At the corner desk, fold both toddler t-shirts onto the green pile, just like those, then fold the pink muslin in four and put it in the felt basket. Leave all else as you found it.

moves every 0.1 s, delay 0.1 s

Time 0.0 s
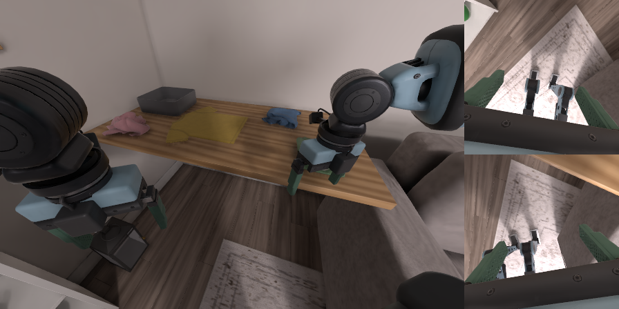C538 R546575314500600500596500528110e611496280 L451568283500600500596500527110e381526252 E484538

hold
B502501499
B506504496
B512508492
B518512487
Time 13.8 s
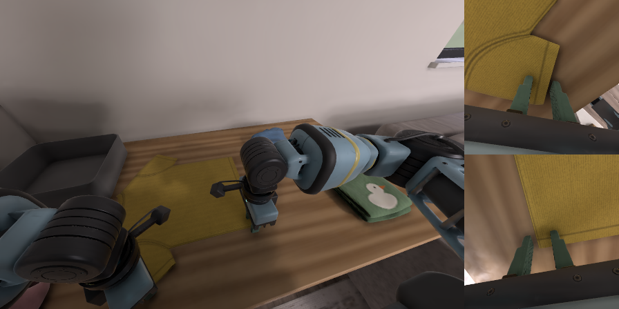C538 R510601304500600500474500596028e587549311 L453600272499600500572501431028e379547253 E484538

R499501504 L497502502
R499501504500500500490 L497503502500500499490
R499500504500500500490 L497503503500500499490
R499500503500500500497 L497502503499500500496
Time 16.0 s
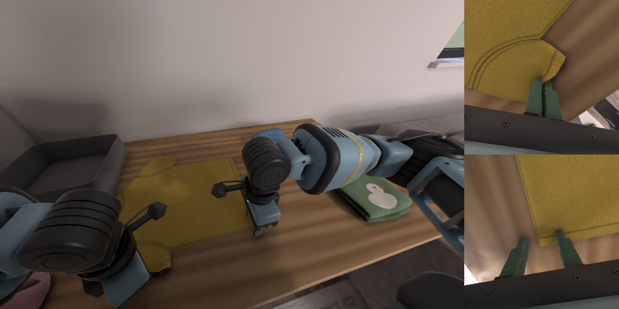C538 R511601304500600500474500596042e587549310 L451600274500600500572500431003e377547251 E484538

R500504500
R500503500
hold
hold
R500503500
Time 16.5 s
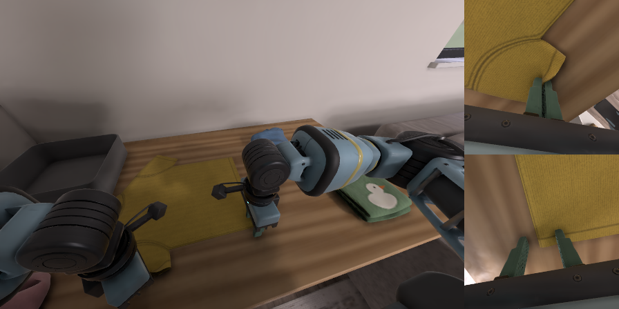C538 R511602304500600501474499596042e587550310 L451600274500600500572500431003e377547251 E484538

R500503500499500499493
R500503500
R500503501
hold
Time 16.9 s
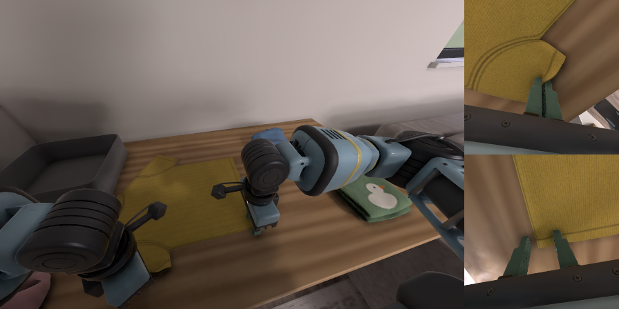C538 R511602304500600501474500596035e587550311 L451600274500600500572500431003e377547251 E484538

R500503500500500500493
R500504501
R499503502499500500490
R499503503499500500490
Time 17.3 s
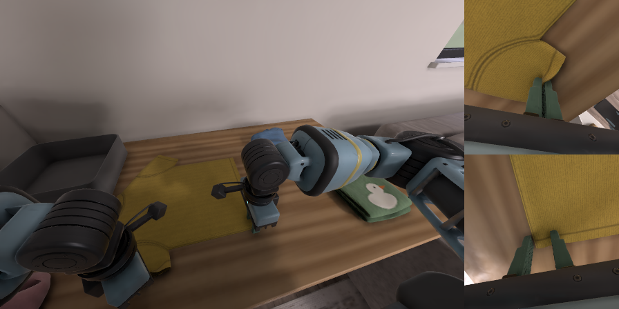C538 R510602304500600501474499596022e587550311 L451600274500600500572500431003e377547251 E484538

R499503503499500500494
R499503503
R499503503499500500495
R499503504
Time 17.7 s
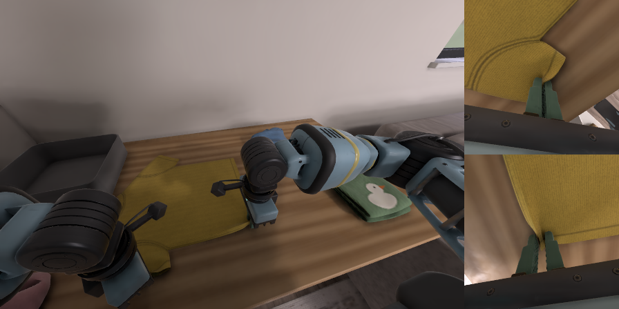C538 R510602306500600501474499596007e587550311 L451600274500600500572500431003e377547251 E484538

R499503503
R500504502499500499503
hold
R500503501500500500497
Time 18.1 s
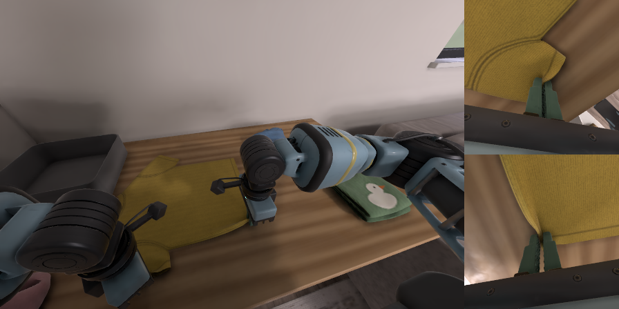C538 R510602307500600500474500596008e587550311 L451600274500600500572500431003e377547251 E484538

hold
hold
R500503501
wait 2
R500504500500500500490
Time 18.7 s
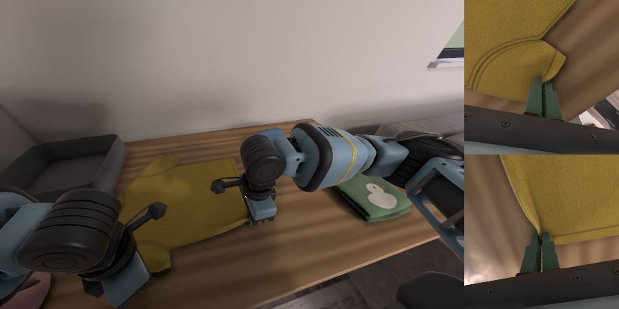C538 R510602307500600500474500597005e587550311 L451600274500600500572500431003e377547251 E484538

hold
hold
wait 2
R500500500497500499500 L499496501498504500500
R500497500495500498500 L499490502497508499500
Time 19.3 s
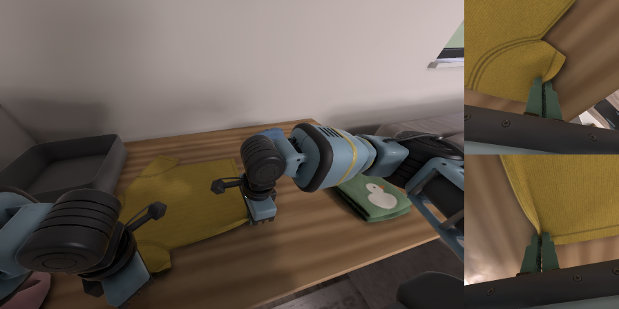C538 R510602307500600501474499597004e587550311 L451600274500600500572500431003e377547251 E484538

R499495501494499498500 L499486503497510499500
R499494501494499499500 L499484504497510499500
R499494502495500499500e498495501 L499483507496510499500
R500494503495500499500e497494501 L498483510496510499500
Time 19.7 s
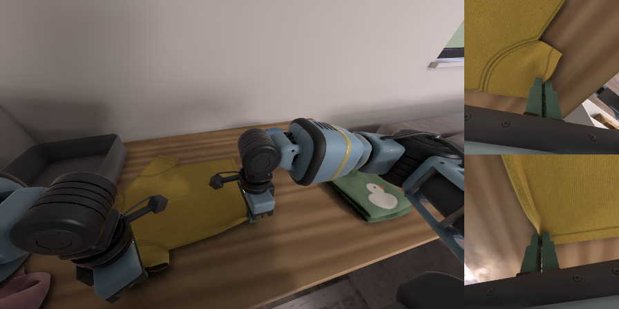C538 R510600307502600493473507596004e585549311 L451594275501600496562496422003e378544251 E484538

R499493504495500499500 L497483513497510499500
R499494505495500498500 L496483516497510499500
R498494506495500498500 L495483520497510499500
R498494507494500499500 L494484523497510499500
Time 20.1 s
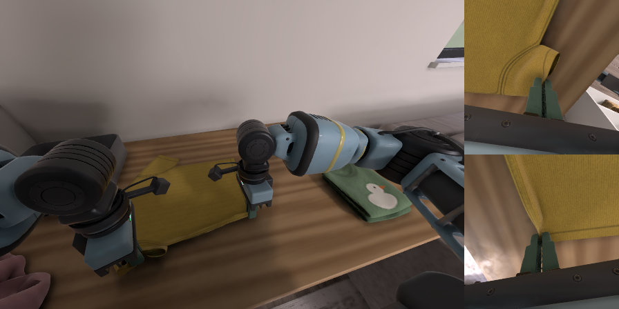C538 R509597309505599485474516595004e583547312 L449586282502599489548490413003e380541254 E484538

R498494508495500499500 L493487526497510500500e509493509
R498494509495500499500 L493489529497510500500e512492511
R498495510495500498500 L492491530497510499500e513490511
R497496510495500498500 L491494532497510499500e513486510
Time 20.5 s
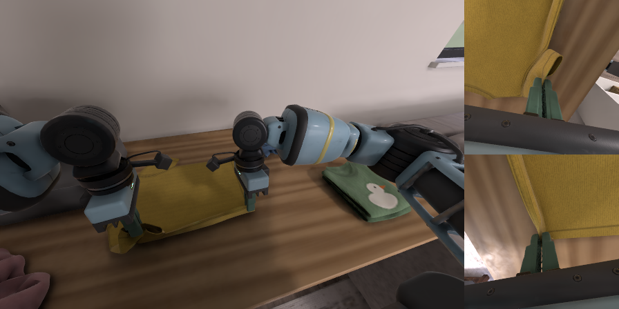C538 R508594312506597478474523594004e581547312 L447580292501599485536485408003e383538257 E484538

R498498510495500499500 L491498532497510500500e515491512
R498498511495500499500 L492500532497510500500e517495513
R498500510495500499500 L492504531497510499500e518494513
R497501509495500499500 L492506530497510499500e518492511
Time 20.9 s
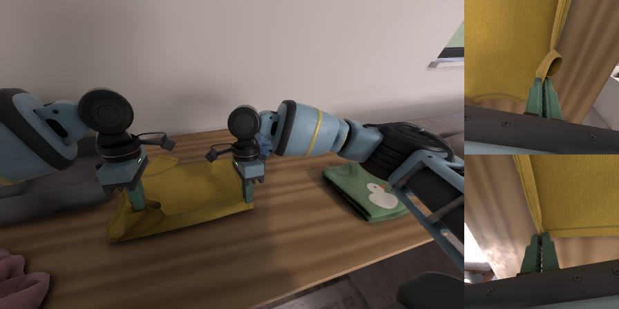C538 R507593317508595470475531592004e577546313 L443579305500598479521479404003e390534262 E484538

R498503508495500498500 L492510527497510500500
R498502508495500498500e489496502 L494512524498511500500
R498503506495500499500e491494502 L494515520497511499500
R498503506495500499500e492495501 L495515517497510499500
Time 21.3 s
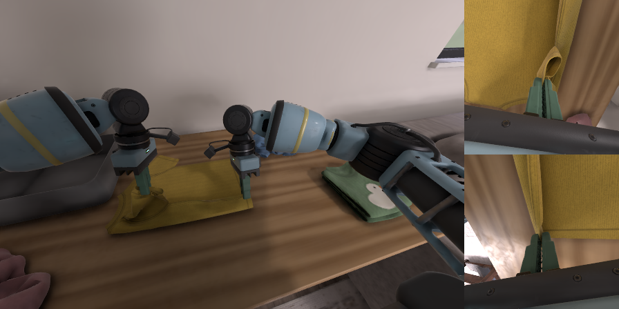C538 R506594321511592463476538589004e573546314 L440582317498597474506474404003e398534268 E484538

R499504505495500499500e491497501 L496515514497510500500
R499504503495500499500e491497501 L497516511497510500500
R500505502495500498500e491498501 L498516507497510499500
R500504502495500498500e491499501 L499515505497510499500
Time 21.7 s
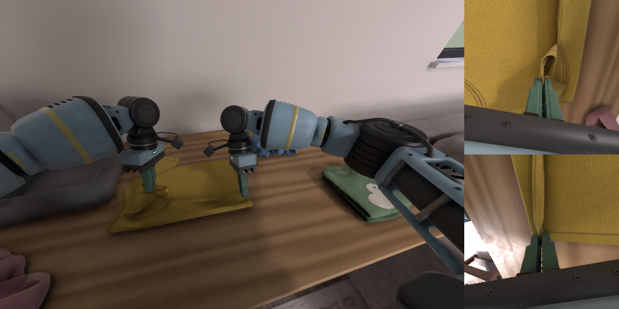C538 R506596323512589455476546585004e568545314 L438590324495595469489469406003e407539273 E484538

R499504501495500499500e494501500 L499513503497510499500
R500504501496500499500 L500511502497510499500
R501502500497500499500 L500507501
hold
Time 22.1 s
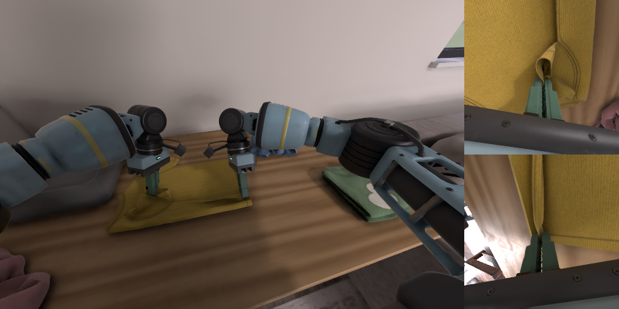C538 R506597323514585450478552582004e566545314 L438595325492594466475465410003e410541274 E484538

hold
hold
R499500501500500500510 L500500501500501500510
R499500502500500500518 L500500501500501500520
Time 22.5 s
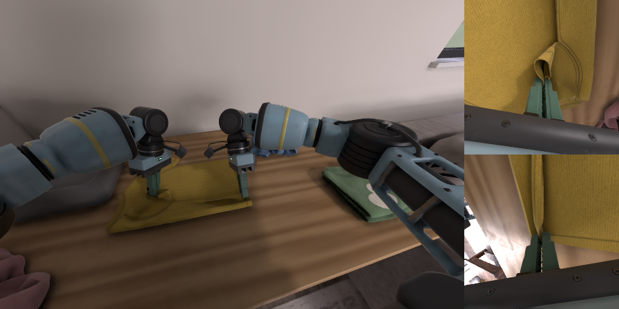C538 R506597323514585449477553582004e566545314 L438595325492594466475465410003e410541274 E484538

R499499503 L500499502
R499499503500500500506 L501499504500500500503
R498499506 L502499506
R498499509500500500503e493495500 L502499509
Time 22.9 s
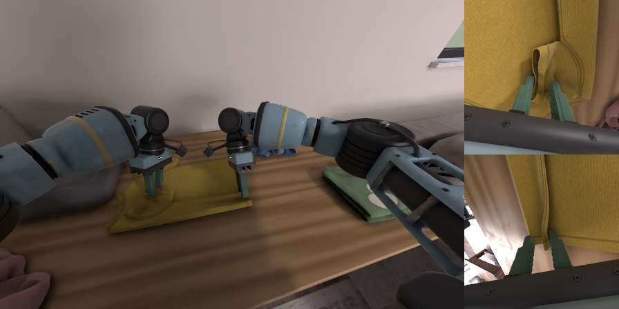C538 R505597325514585449477553582025e564545314 L439595327492594466474465410025e412541275 E484538

R497499512e490494500 L502499513
R496499514 L502499516500500500505
R496499515 L501499517
R496498515501500500505 L500499516
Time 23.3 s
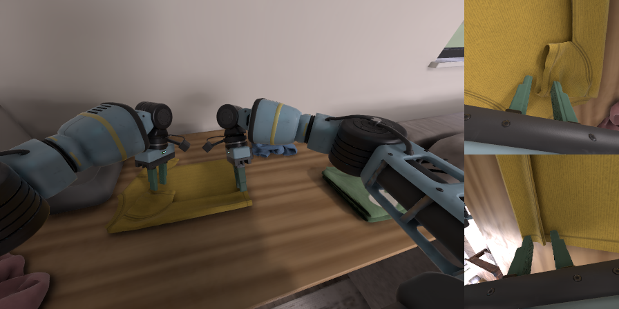C538 R504596330514585449477553582028e560543314 L439595333492594466474465410030e420541277 E484538

R496497514506500502500 L499498513504500500500
R496496513512500503500 L499497511508500499505
R497494513514501504500 L497494511510500498500
R496493513514500504505 L497493511510500498500
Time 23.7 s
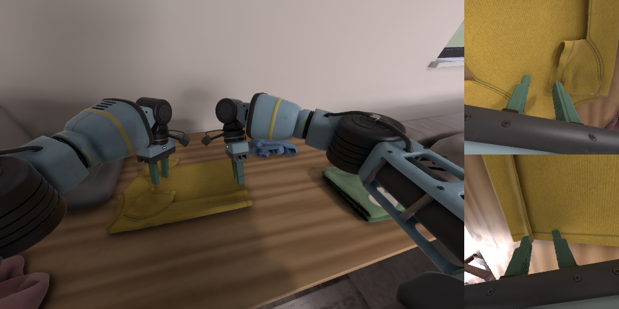C538 R502594336512591459476542587033e558542314 L439594338493596473474472408035e425541278 E484538

R497492514514500504500 L498491511509500498500
R496490513515500504500e511484499 L499489510509500497505
R497488513515500504500e511485499 L498488509509500497500
R496486513514500504504e511487498 L497487509509500498500
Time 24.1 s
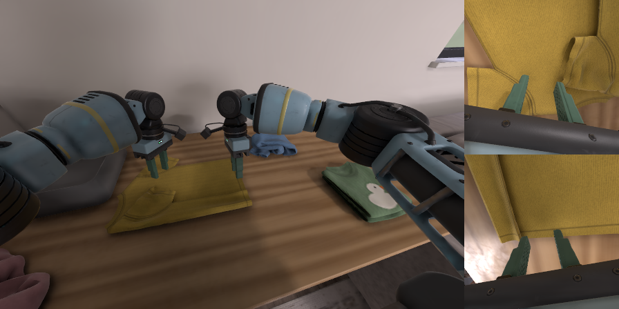C538 R501591342506598480474521594038e563537314 L438590343497599486473486405040e418539277 E484538

R496486513514500504500 L498486509510500498500
R497486513514500503500 L498485508509500497500
R498491508508500502500 L499491504505500498500
L500497502502500500503
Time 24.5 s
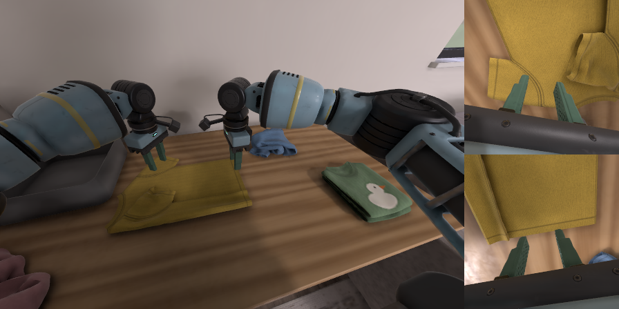C538 R499585348501600500473500596042e568531314 L437584346500600500473500404040e411535274 E484538

hold
hold
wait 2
B504500500
B517500500
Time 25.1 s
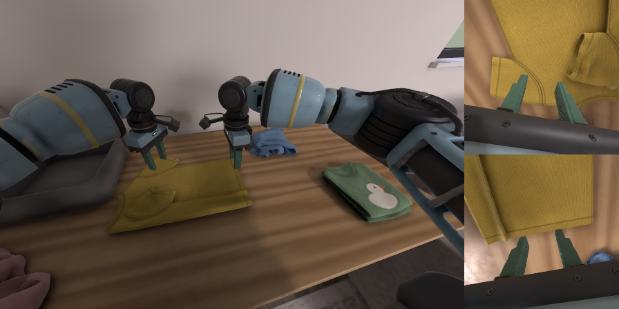C538 R499585348500600500473501596042e568531313 L437583346499600500473500404043e411535274 E484538

B532500500
R499503503500500500500 B544499500
B546499500
R500500501 B537500500
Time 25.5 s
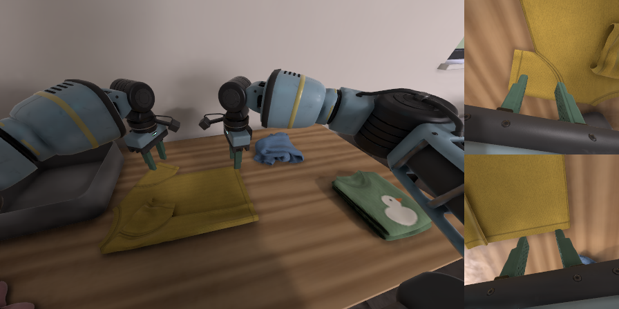C538 R499585347500600500473500596042e569531310 L437584346500600500473500404043e412535271 E484538

B521500500
hold
hold
hold
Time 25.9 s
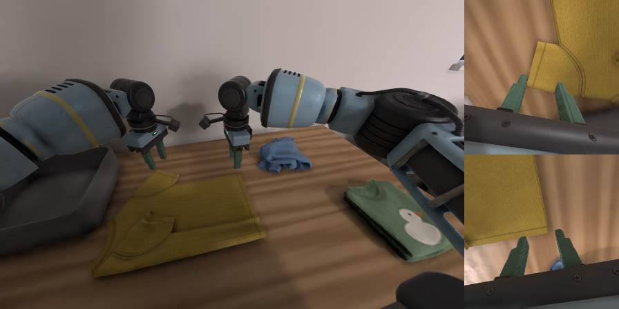C538 R499585348500600500473500596042e568531313 L437584346500600500473500404043e411535274 E484538

hold
hold
hold
hold
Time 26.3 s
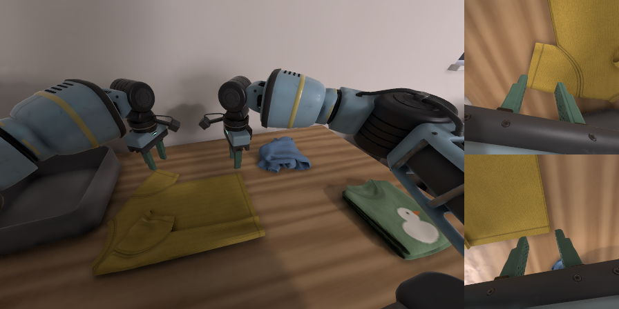C538 R499585348500600500473500596042e568531313 L437583346500600500473500404043e411535274 E484538

R501507501 L499507504
R502515503 L497515508500501500500
R503518504 L497518510
R503516504 L497516509500501500500
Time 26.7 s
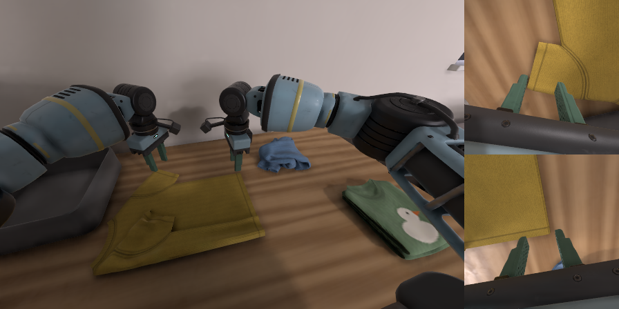C538 R500589348500600500473500596042e568533314 L436588349500600500473500404043e413537275 E484538

R502514503 L498514507500501500500
R502514502 L498514506500501500500
R501513502 L498513504500501500500
R501511501 L499511502500501500500
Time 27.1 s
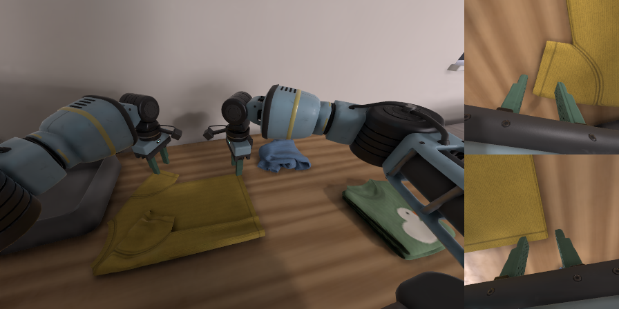C538 R501595350500600500473500596042e569537314 L435594352500600500471500404043e417541277 E484538

R500510500 L500510501
R500509500 L500508501
R500509500 L500508501
R500508500 L500507500
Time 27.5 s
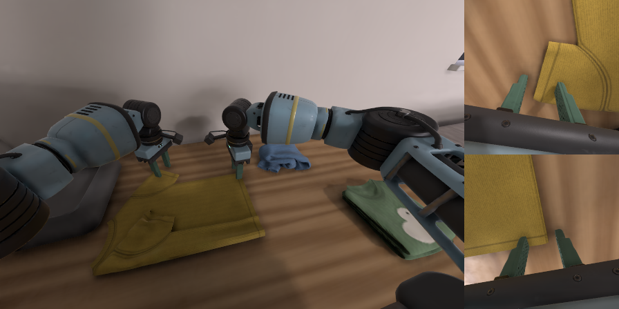C538 R501599350500600500473500596042e569539314 L435598352500600500471500404043e418543277 E484538

R500507500 L500506499
R500505500 L500505500
R500503500
Re500498500 L500503500500501500500
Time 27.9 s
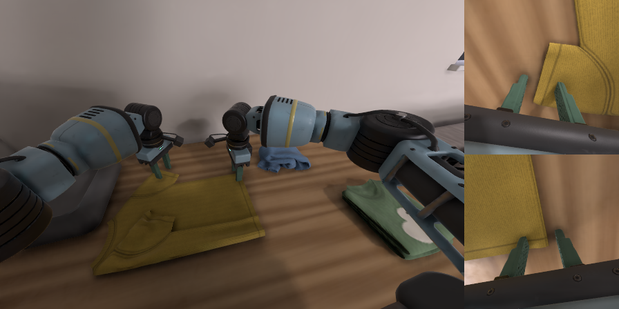C538 R501602350500600500473500596042e568541314 L435600352500600500471500404043e419544277 E484538

R500503500500501500500
L500503500500500500500
hold
R500503500500500500494 L499504500500500500492
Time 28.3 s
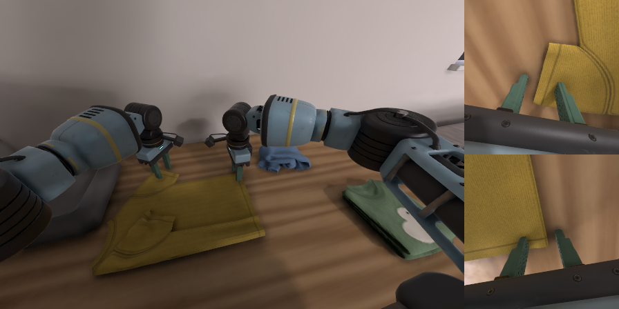C538 R501601350500600500474500597042e568540314 L435600352500600500470500405043e418544277 E484538

R500503498 L499504498
R501503496500500500492 L498504495500500500486
R501503495 L498504495
R501503496500500500490 L499504496500500500490
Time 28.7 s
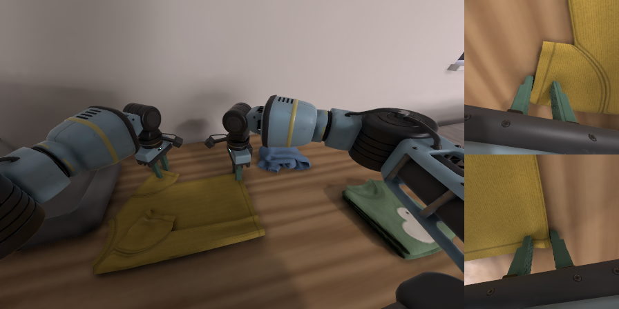C538 R501601349500600500474500596028e569540314 L435600351500600500470500405028e416544277 E484538

R501503495500500500490 L499504496500500500490
R502503496501500500494 L499504496500500500494
R502503497 L498504496
R501503498500500500496 L499504497500500499496
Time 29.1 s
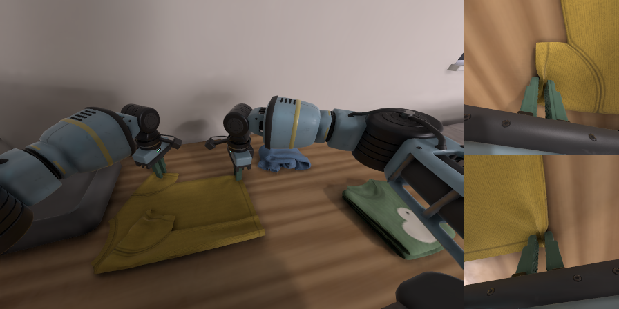C538 R501601347500600501474499596012e571540314 L434599349500600500470500405012e413544275 E484538

R501503497 L499504497
hold
L499504499
R500503499499500500495 L499504499500500500495
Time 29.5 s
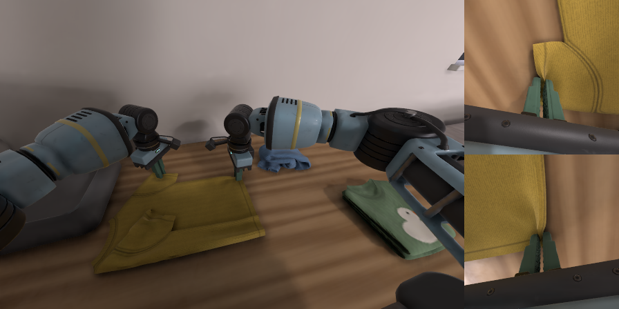C538 R502601346500600501474499596007e571540314 L434599348500600500470501405006e411544275 E484538

Le499498500
R500503499
hold
hold
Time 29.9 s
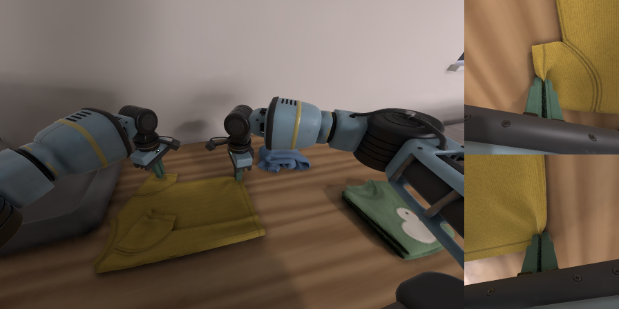C538 R502602346500600500474500596003e571540314 L434600348501600501470501405004e410544274 E484538

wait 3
R501499499502500501500 L500497499502496501500
R501495499504500501500 L500489498504492501500
R500493499505500501500 L501483497505490501500
R500492498505500502500 L501482496505490501500
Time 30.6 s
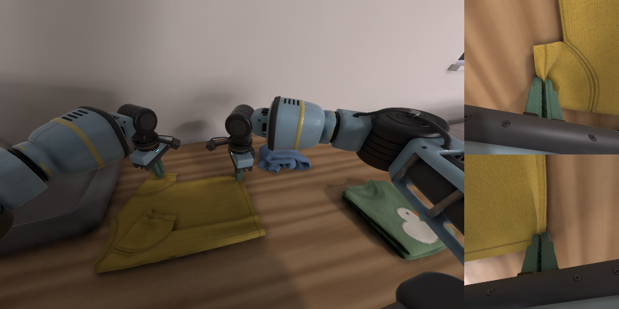C538 R502601345499600503474497596003e573539314 L434598347499600503475503403003e408542273 E484538

R501492497505500502500 L502482493505490501500
R501492497506500501500 L503481490505490501500
R501492495505500501500 L503479486505490501500
R501492493505500501500 L504480483504490501500e485485490
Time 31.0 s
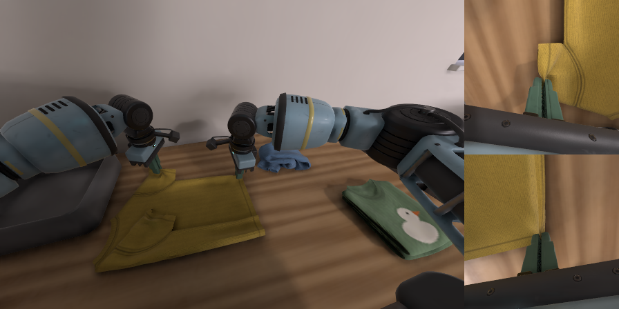C538 R502597344497599512474488596003e577537313 L435589344496599512492511401003e400537269 E484538

R502492492505500502500 L505480480504490500500e484483488
R503492491505500502500 L507482476505491500500e483486487
R503493490505500501500 L507483472505491501500e483491487
R502494489505500501500 L507486469504490501500e485492488
